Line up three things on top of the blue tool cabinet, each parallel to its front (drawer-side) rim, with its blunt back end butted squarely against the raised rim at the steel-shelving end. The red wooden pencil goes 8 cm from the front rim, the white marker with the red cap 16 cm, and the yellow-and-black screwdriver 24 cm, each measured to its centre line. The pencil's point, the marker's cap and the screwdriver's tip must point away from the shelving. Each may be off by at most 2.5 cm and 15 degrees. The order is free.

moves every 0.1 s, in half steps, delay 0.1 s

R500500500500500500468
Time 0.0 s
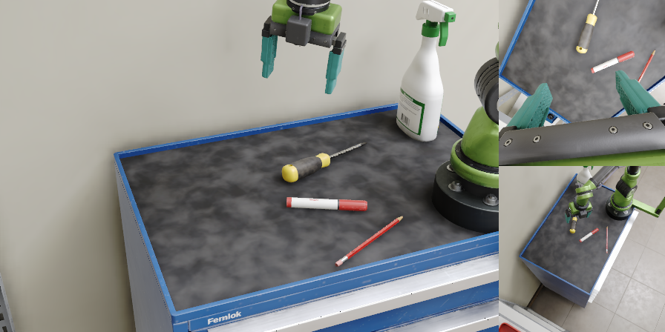C532 R520615489495599513593510464094e598537480

R501512504497518505500
R504530512489546511500
R508538517482570516500
R507536515476584519500
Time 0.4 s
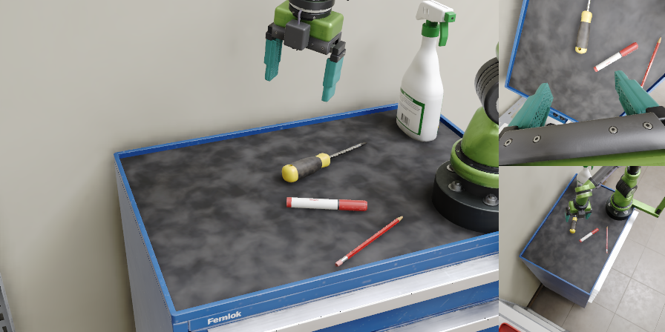C532 R521620491491599508577512437077e600537480

R504532512474592518500
R503530510471594515500
R503530510469592512500
R504530512466592509500
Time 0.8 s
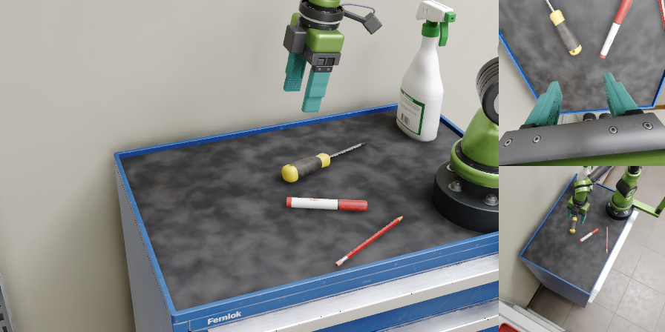C532 R522627494481598497519501402062e601537480

R504530512465590507500
R504530512462590504500
R503530510458590502500
R503530510457588501500
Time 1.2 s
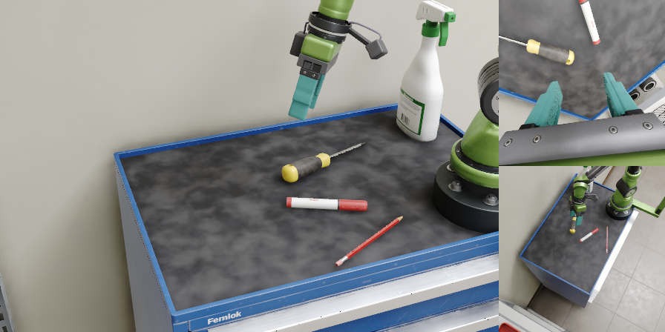C532 R523633496471595485455473415062e600537481

R506530511456586496500
R506528511454586493500
R504528512453584492500
R504528512449582490500
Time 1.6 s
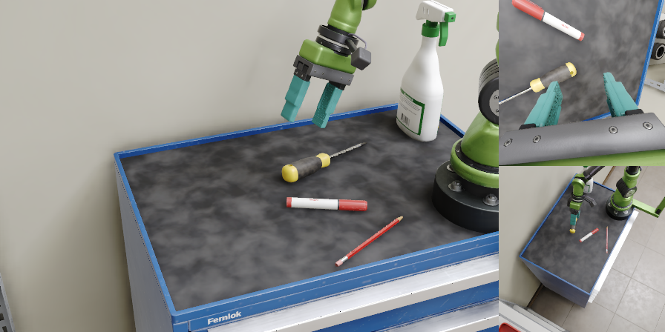C532 R524639499463589475415456470062e596537483

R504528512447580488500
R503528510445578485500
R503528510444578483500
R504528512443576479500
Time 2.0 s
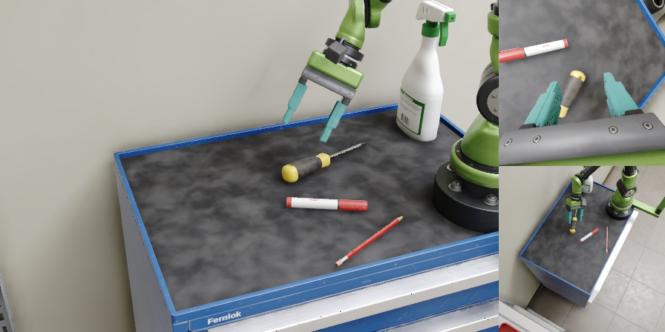C532 R525645501454581465414468539062e587538488

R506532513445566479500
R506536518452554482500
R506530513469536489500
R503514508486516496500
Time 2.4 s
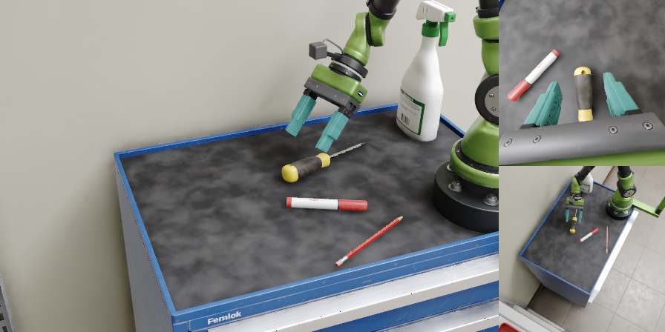C532 R526652504448574458436499577062e576542496

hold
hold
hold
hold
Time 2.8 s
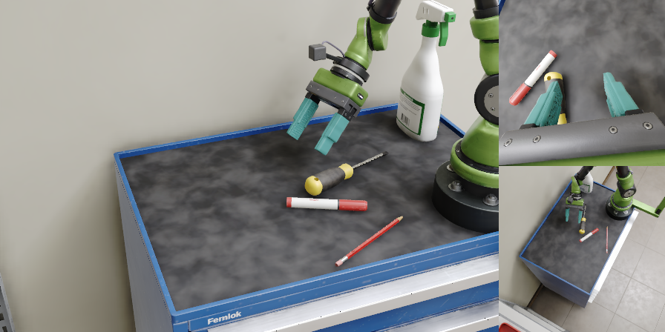C532 R526653505448574457437500578062e576542496

hold
hold
R507502487508500491500
R515504473514498482500
R519504469518496478500
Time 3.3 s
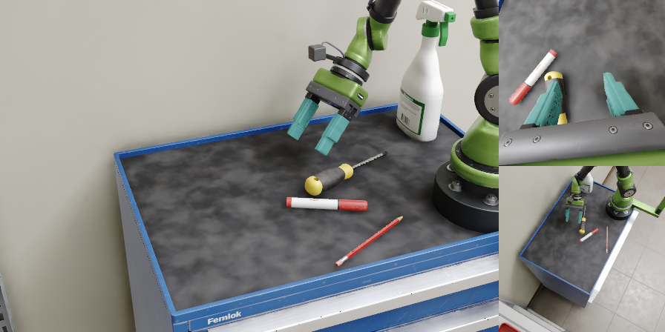C532 R527653503451578460437500577062e579541492

R519504472520496477500
R517502474520498477500
R517502474520498477500
R517502474518498478500
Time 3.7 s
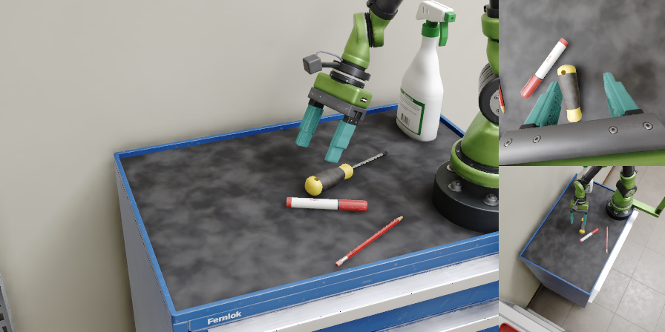C532 R531654497466590471435500576062e586538485

R517500474515498480500
R510500484508500488500
hold
R502500499500500500500
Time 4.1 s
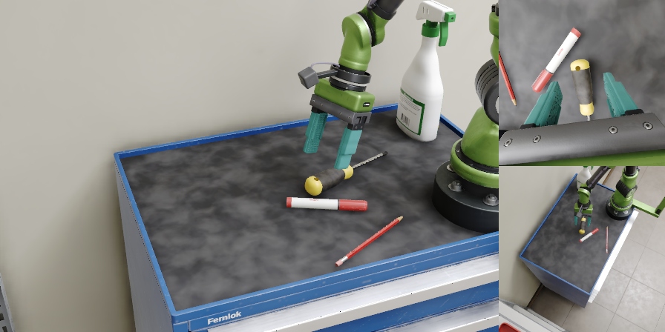C532 R534654493477595480434500575062e589537483

hold
R500500500
R500506500
R500530500
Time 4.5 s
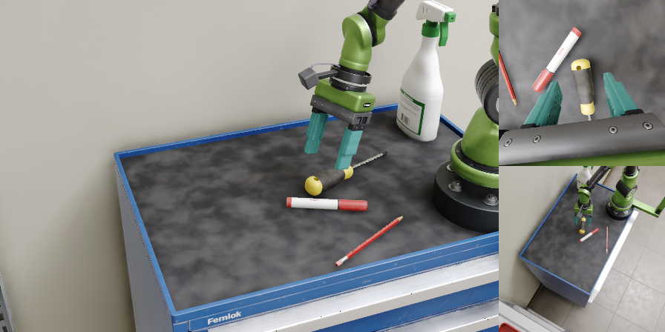C532 R534654493477595479434500575062e589537483

R500554500500502500500
R500560500
R500548500
R500526500
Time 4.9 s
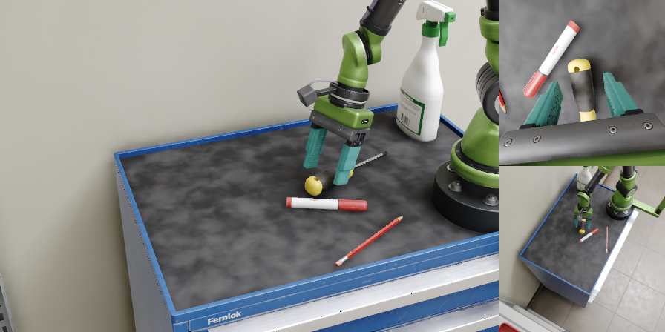C532 R534665492477595480434500575062e576541486

hold
R500500500
hold
R500500500500500500460
R500500500500500500460
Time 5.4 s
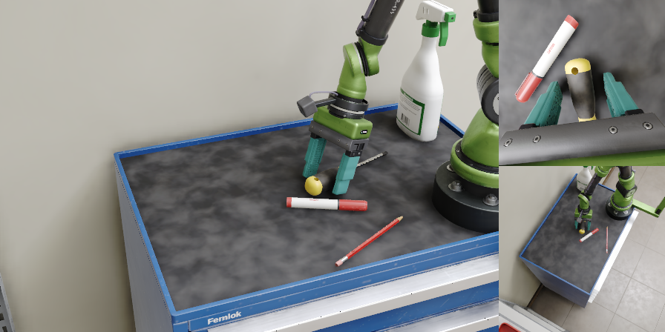C532 R534666492477595480434500575062e575541487

R500500500500500500460
hold
R500500500500500500460
R500500500500500500461
hold
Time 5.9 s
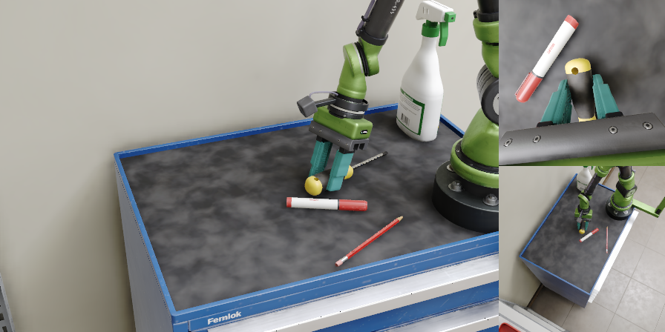C532 R534666492477595480434500575033e575541487

hold
R500494500
R493466498
R478438495500502500500
R446440487500508500500
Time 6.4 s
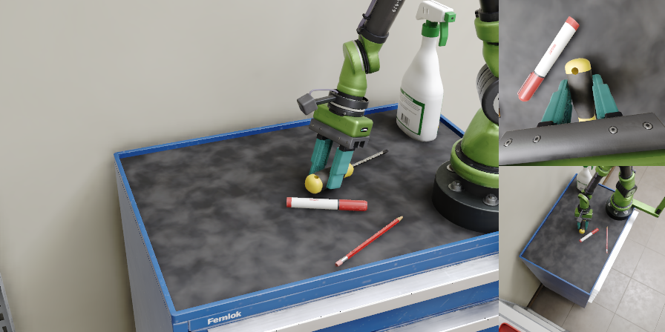C532 R533662492476595480434500576033e582539484

R414460479500514500500
R398482474500518500500
R391496472500520500500e434520488
R389504473500520500500
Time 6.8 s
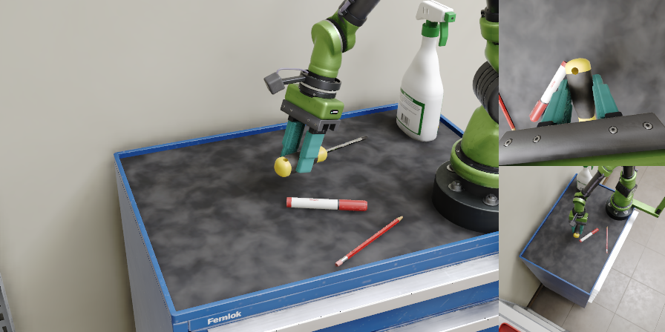C532 R515654488475595482443500582033e575541481

R389504473500520500500
R389504473498520501500
R389504473500520503500
R389510473501520502500
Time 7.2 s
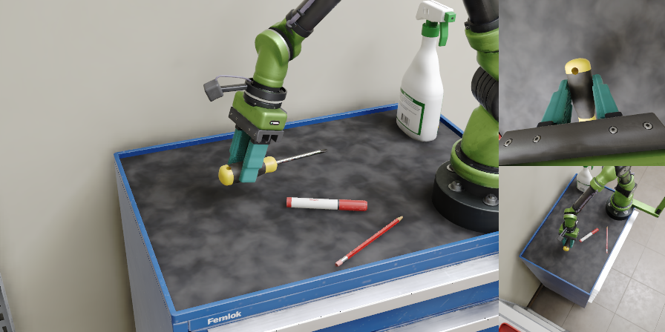C532 R491655482473595486455501589033e560548475

R393516475500520500500
R410526480498516501500
R432532485500510503500
R463522491
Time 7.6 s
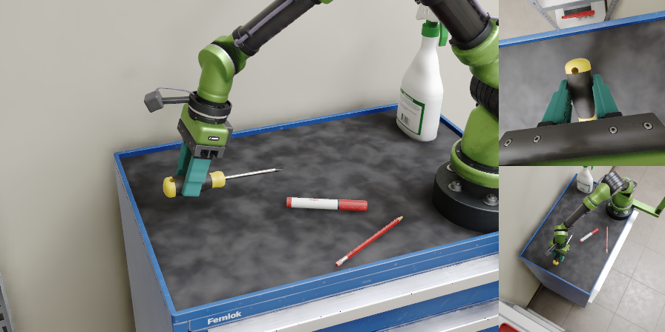C532 R471659476471595489466500594033e547559468

R488508497
R498500501500500500500
hold
hold
R496512501
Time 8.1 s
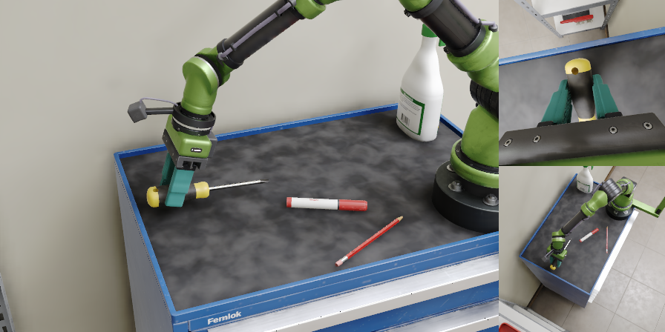C532 R467661475471595490467500594033e546561468

R492522499
R488524497
R485518494
R485510494
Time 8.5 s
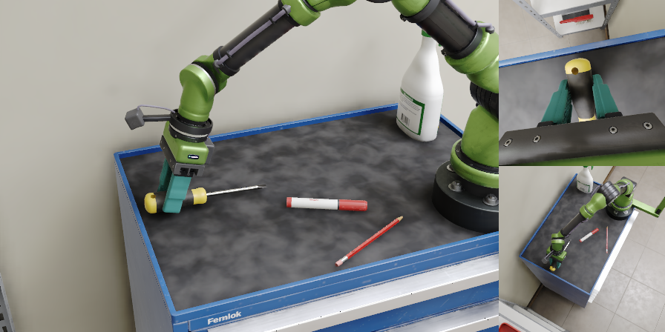C532 R465665475471595490467500594033e543564468

R488504494
R493500498
hold
hold
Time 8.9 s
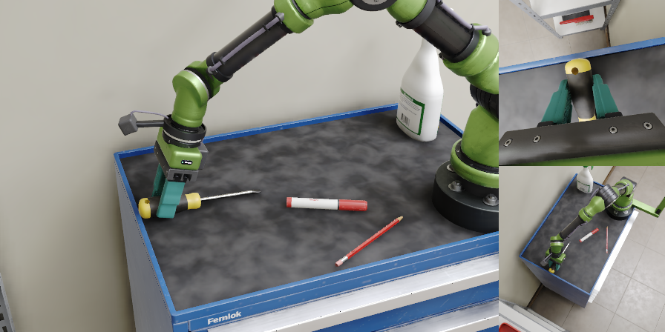C532 R464666474471595490467500594033e542565467

R496500498500500500521
hold
hold
hold
hold
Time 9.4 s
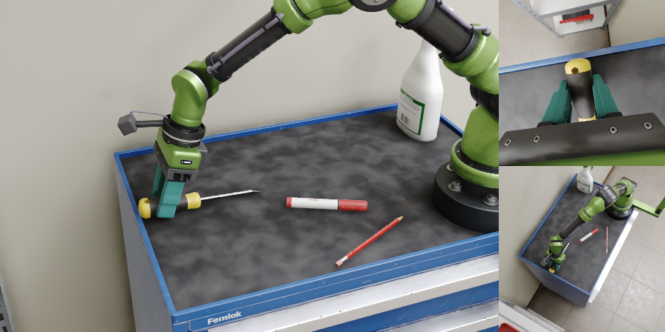C532 R463666474471595490467500594042e541566467

hold
hold
hold
hold
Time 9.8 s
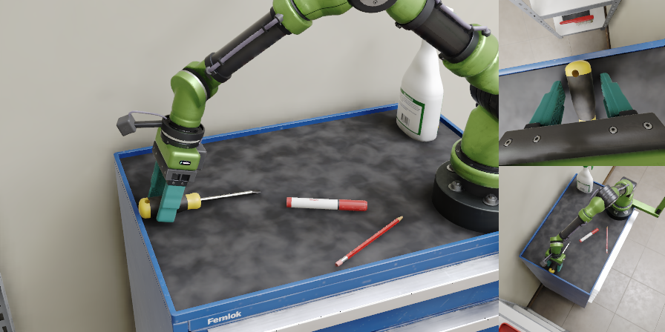C532 R463666474471595490467500594054e541566467

R508470501
R520442502500502500500
R547438504498508501500
R572454504498516501500
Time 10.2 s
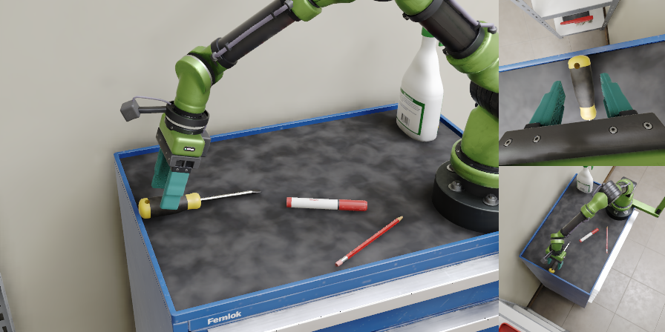C532 R468657474471595490469500595054e548559467

R589474506500520500500
R596488506500522500500
R600494507500524500500
R601496509500524500500
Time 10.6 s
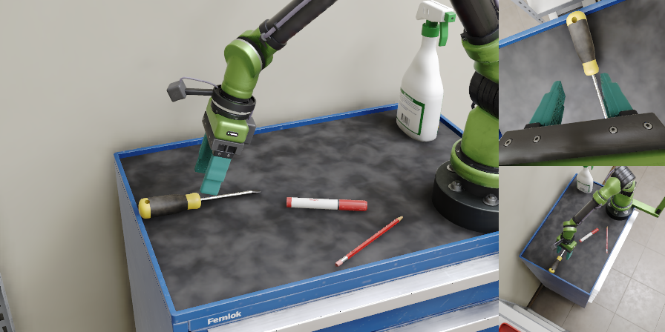C532 R488653476468595495485500599054e563548466

R600496507500524500500
R600496507502524499500
R600498507502524499500
R597502507500522500500
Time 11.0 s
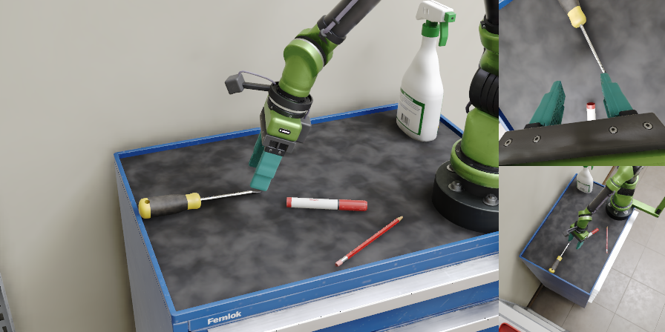C532 R509652478468595501502500600054e580540467

R583508505500516500500
R565514505500510500500
R537510501
R513504500
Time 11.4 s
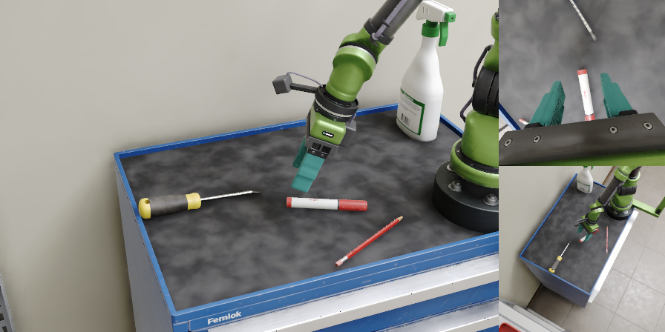C532 R523654478467594503510501599054e589538472

hold
hold
R499522498500498500492
R497544500
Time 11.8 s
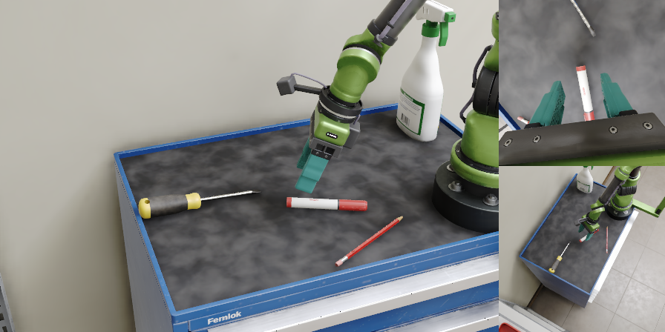C532 R523656478467594503510501600054e587538471

R500552503502500499500
R500546500
R500538497
R499522498
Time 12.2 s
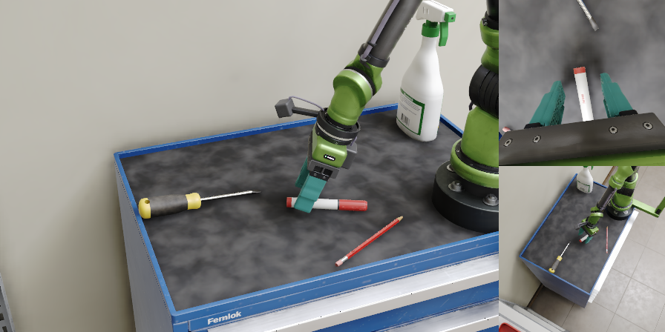C532 R523666478468595504510500600054e575541472

hold
hold
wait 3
R500500500500500500460
R500500500500500500460
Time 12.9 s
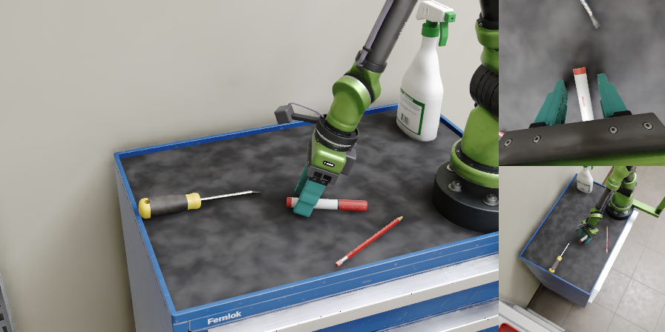C532 R523667478468595503510500600046e574542473

R500500500500500500460
hold
hold
R500500500500500500468
hold
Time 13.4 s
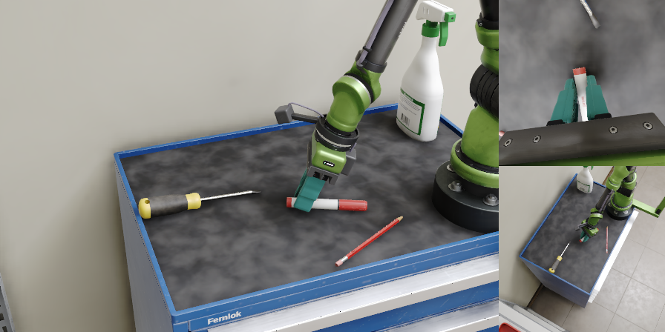C532 R523667478468595503510500600016e574542474

hold
R500492500
R496476498
R491464495
R488460494
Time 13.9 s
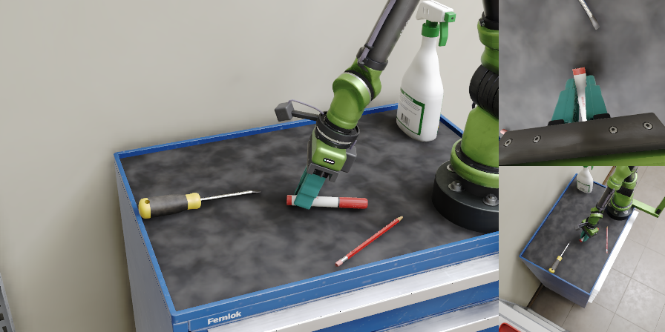C532 R522663478468595503510500600016e579540469

R477462490500496500500
R444466478500486500500
R415474463500478500500
R400490457500474500500
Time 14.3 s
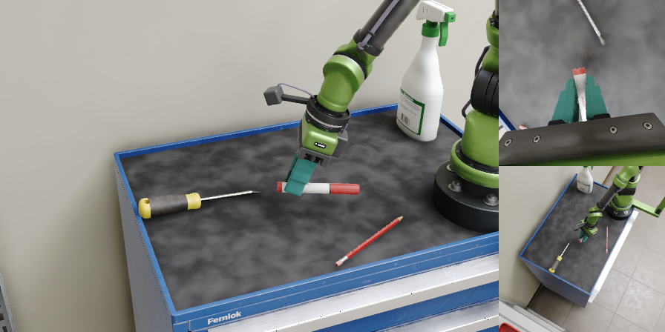C532 R514656474468595501503500600016e579541464

R396500455500472500500
R394504454498472501500
R396506452498472501500
R397512454498472501500
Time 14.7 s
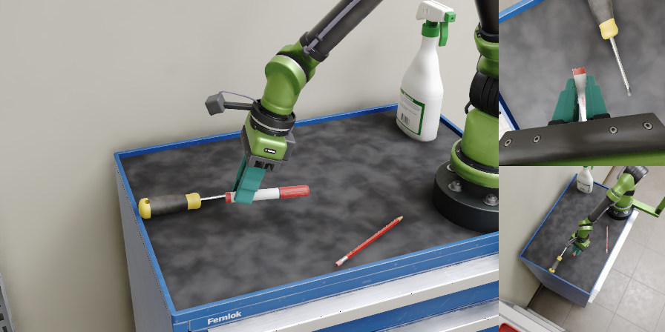C532 R492655465468595494483500599016e564549459

R405518458498476501500
R420528466500482503500e438548496
R443530476500490503500e453540499
R470520488e474522500
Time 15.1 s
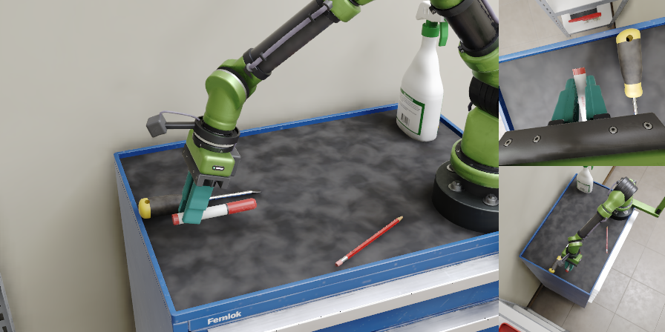C532 R473660456470595490468500595016e551559457

R492506496500498500500
hold
R500500500500500500500
R500504500
